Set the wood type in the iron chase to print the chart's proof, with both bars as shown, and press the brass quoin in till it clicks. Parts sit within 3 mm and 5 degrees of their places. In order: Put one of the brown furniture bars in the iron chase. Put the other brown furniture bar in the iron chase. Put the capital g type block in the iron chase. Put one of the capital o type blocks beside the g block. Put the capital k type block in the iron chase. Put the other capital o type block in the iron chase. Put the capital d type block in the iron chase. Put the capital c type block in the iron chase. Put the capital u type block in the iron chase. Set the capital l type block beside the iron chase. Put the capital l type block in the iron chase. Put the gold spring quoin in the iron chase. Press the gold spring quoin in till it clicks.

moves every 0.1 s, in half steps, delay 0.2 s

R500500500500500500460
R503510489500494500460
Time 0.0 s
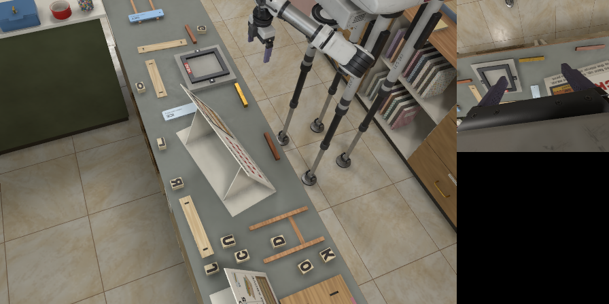C557 R536737515500600500545500411110e612707476

R508524471500482500460
R514546442500466500500
R521564417500450500500
R528576396500438500460e578532502
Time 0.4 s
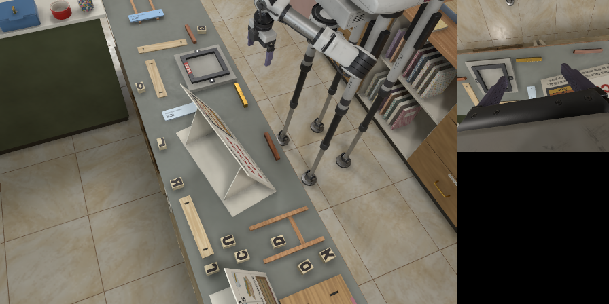C557 R536739513500600500550500413109e614708476

R530580389500434500460e577530507
R529580385498432501469
R529582385498432501500
R529582385498432501500
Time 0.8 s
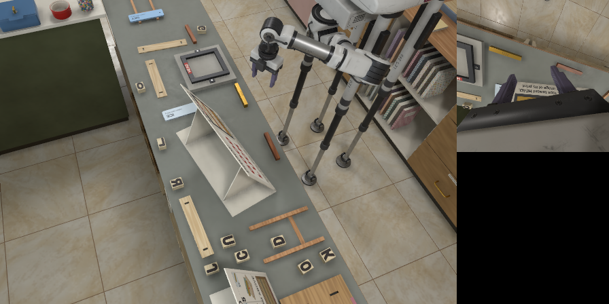C557 R541753494500600501580500440070e628715476

R529582385500432500500
R529580385500432500500
R528580390499434502500
R524574403498442501500
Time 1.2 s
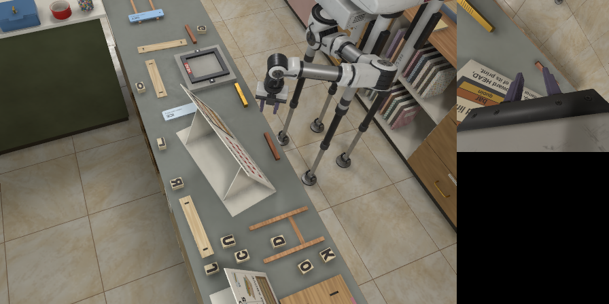C557 R548772468501600501599500489039e637722476

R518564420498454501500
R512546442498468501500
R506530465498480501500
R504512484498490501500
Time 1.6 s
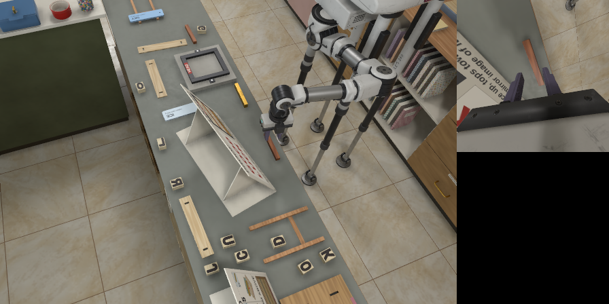C557 R553787449500600501596500526039e640728476

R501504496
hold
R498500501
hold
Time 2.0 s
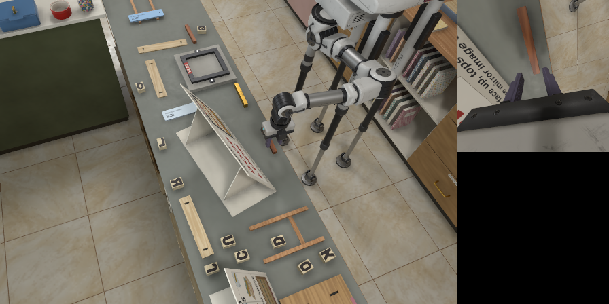C557 R554790446500600500595500533039e640730475

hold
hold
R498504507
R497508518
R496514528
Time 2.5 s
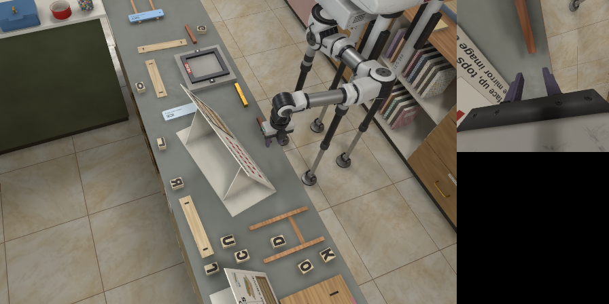C557 R554790446500600500595500533039e640730475

R496518535
R494520535502498499500
R494516531
R495512520
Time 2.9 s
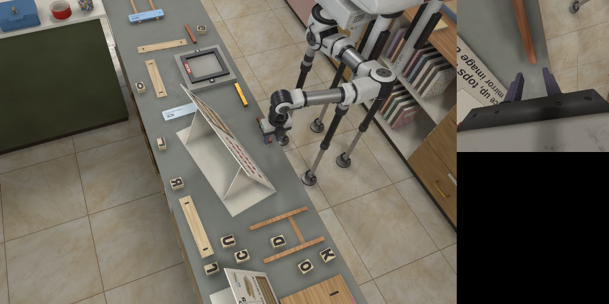C557 R553793452500600500595500533039e641731475

R497508511500500500489
R499516504
R499524502
R500524500
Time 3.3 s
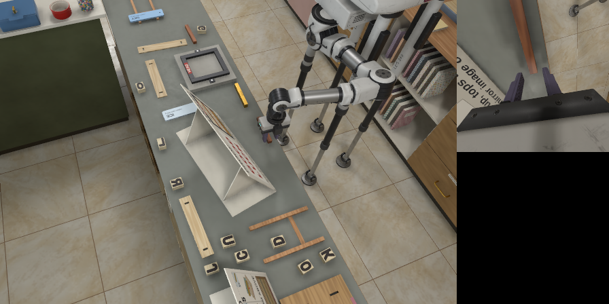C557 R552795456500600500594500533039e641732475

R500516500
hold
hold
hold
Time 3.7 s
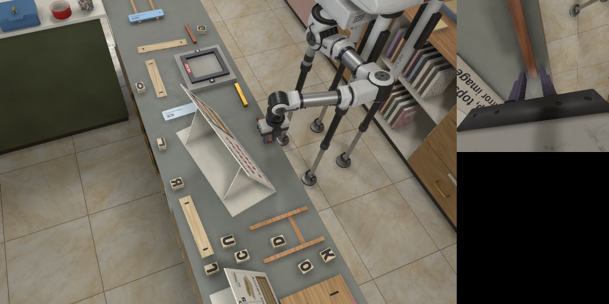C557 R552799456500600500594500533028e641734475

R500490500
R499480502
R496474509
R494474521
R492484529
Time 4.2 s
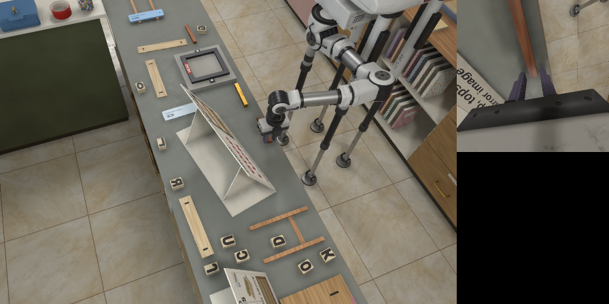C557 R552797456500600500594500533028e641733475

R490496536
R489504534
R491504528
R495504518
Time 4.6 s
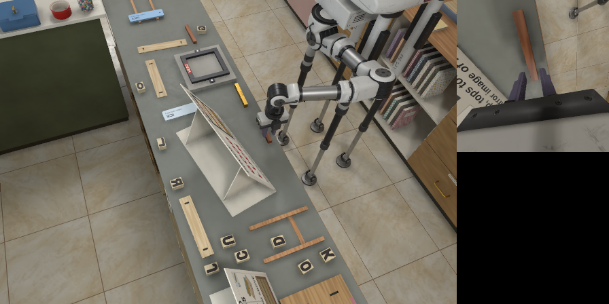C557 R551794461500600500594500533028e640731475

R497504511
R497514505
R499524502
R500524500
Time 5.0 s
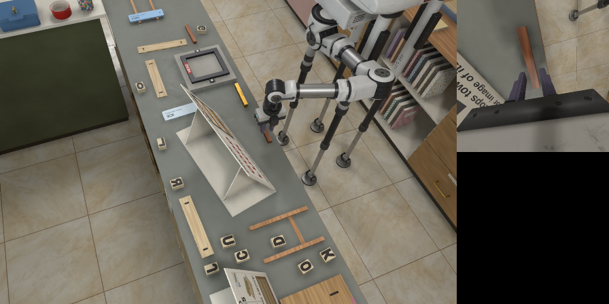C557 R549795466500600500594500533028e639731475

R500516500
hold
hold
hold
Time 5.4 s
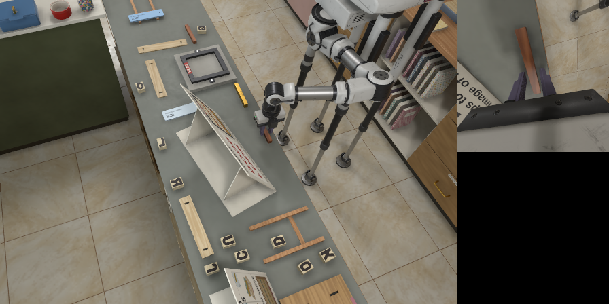C557 R549799466500600500594500533028e639733474

R500500500500500500483
hold
hold
hold
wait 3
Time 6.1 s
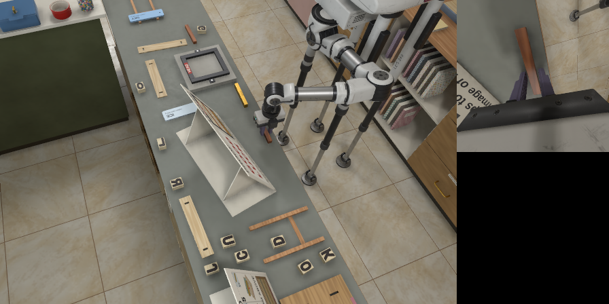C557 R549799466500600500594500533017e639733474

R500500500500500500494
R500492500
R500474500
R491452511
R474434533
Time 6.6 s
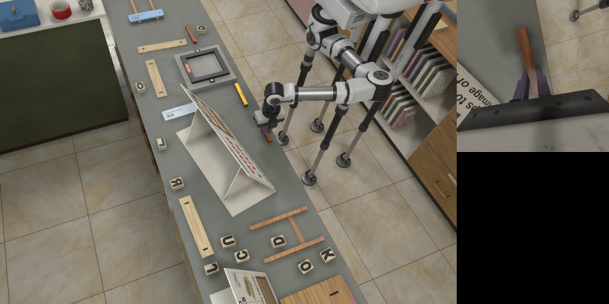C557 R549798466500600500594500533016e639732474

R453432560
R434442580500498500500
R423462593
R418482599
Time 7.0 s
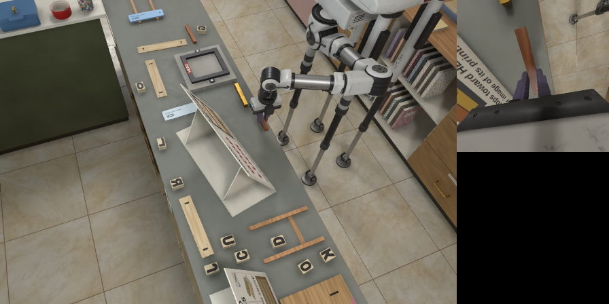C557 R542786474500600500594500533016e635726474

R419496601502498499500
R419500601
R418500599
R418500599501498502500
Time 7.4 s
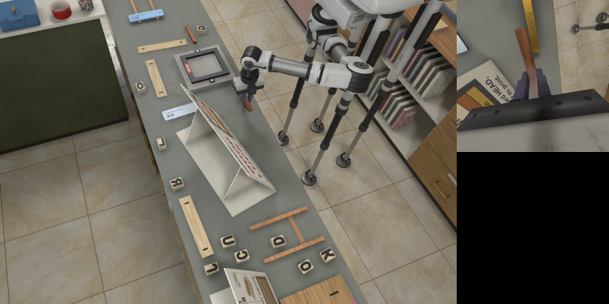C557 R526782494500600500594500535016e616720471

R418500599
R418498599e377518513
R418498597500498500500e376524519
R418502599
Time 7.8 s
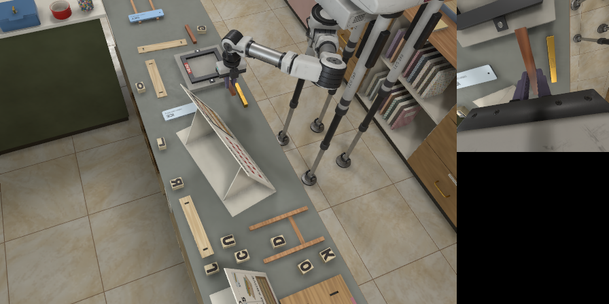C557 R509782514500600500593500536016e592717472

R420504596500498500500
R422506596501498502500
R430508583
R443512569
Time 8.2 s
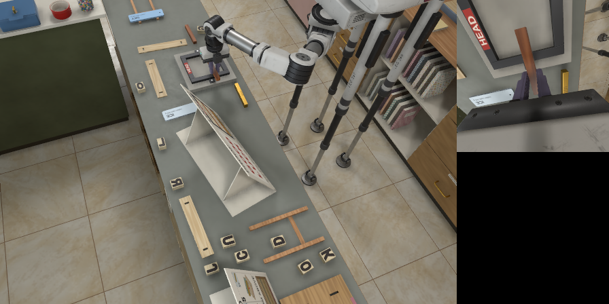C557 R493782534501600500593499537016e567720479

R458510550
R474508531
R487504514
hold
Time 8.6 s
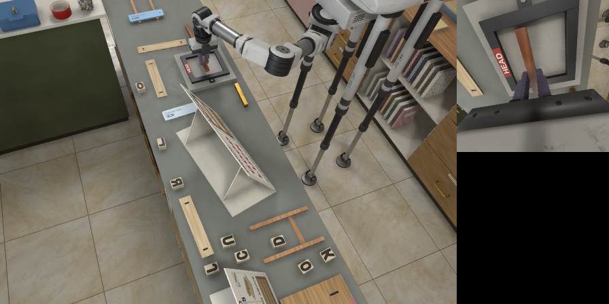C557 R482785547500600500593500538016e552721488

hold
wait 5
R500502500
R499506498498498499500
R499510498495498497500
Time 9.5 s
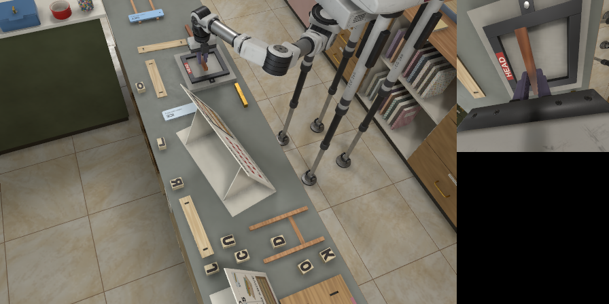C557 R481785548500600500593500538016e550721489

R499512498495500497500
R500512500496502499500
R501512498496500499500
R502512499495500497500
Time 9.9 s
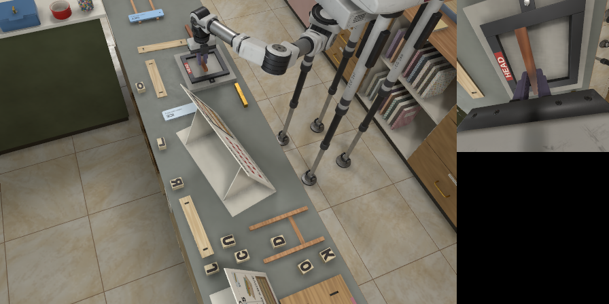C557 R481787548501600498592500538016e549721490

R502512499
R500512500
R498510501
R497504505
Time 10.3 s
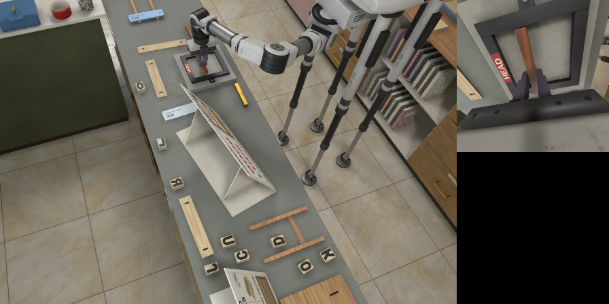C557 R481789548503600495593500538016e547722491

R497504505502500501500
R501506502505500503500
R500508500507500504500
R500508500509500504500
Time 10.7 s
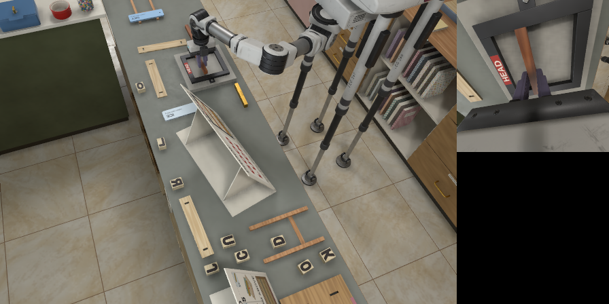C557 R481791548502600495593500538016e547723491

R500508500
R502510499
R502510499
hold
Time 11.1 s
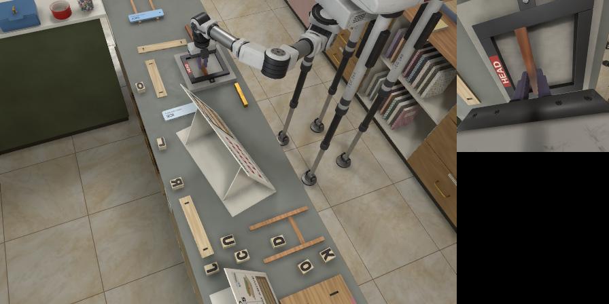C557 R481792548500600500593500538016e549725489

hold
R500500500
hold
R500500500500500500510
R500500500500500500504
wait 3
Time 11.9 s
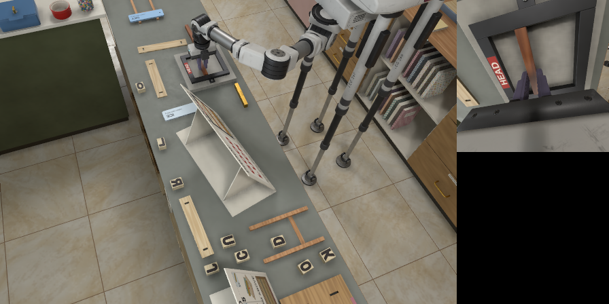C557 R481794548500600500593500538016e549725488

hold
R500498500
R500486500
R497470505
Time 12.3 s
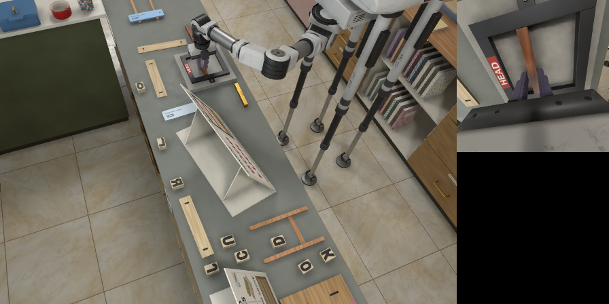C557 R481794548500600500593500538020e549725488

R491460528
R484460559
R475472593
R467486616500500500519
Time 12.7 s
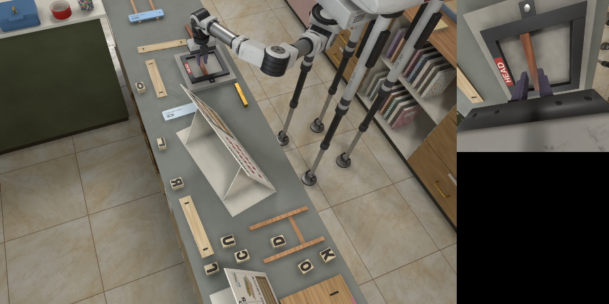C557 R480788552500600500593500538020e548723490

R465496629
R463500632
R463506630
R464514625
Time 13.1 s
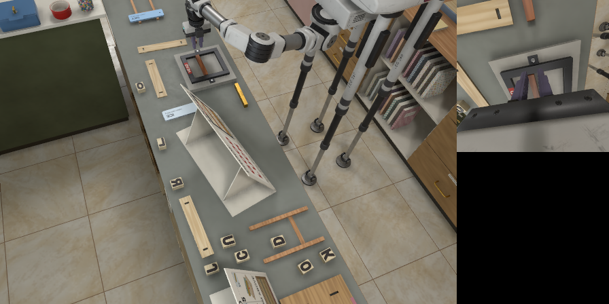C557 R474785575501600500593499538020e535722504

R470520611501498502500
R474524591
R483518561
R489512534
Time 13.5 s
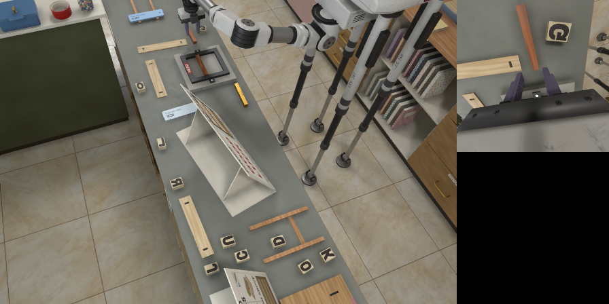C557 R467788599500600500592500539039e523724525

R496506514
hold
hold
hold
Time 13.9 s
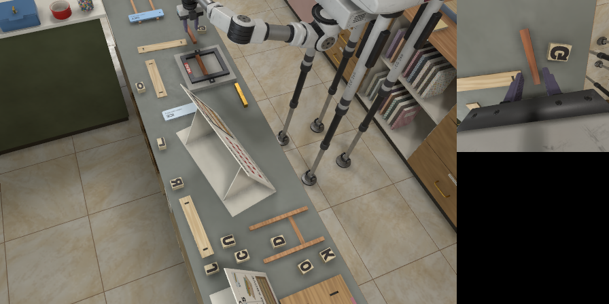C557 R465790606500600500592500539039e520726533

hold
R500514500
R501530498501500498489
R501540498
R501538498
R500528500
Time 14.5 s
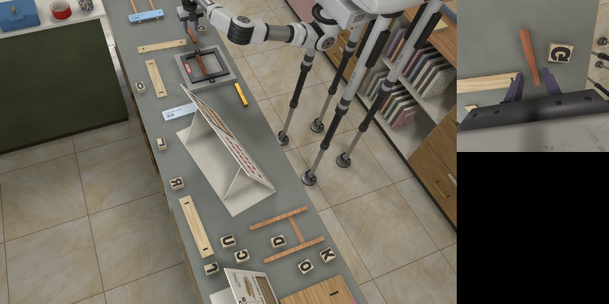C557 R465792606500600500592500539039e519728533

R500518500
R500508500
hold
hold
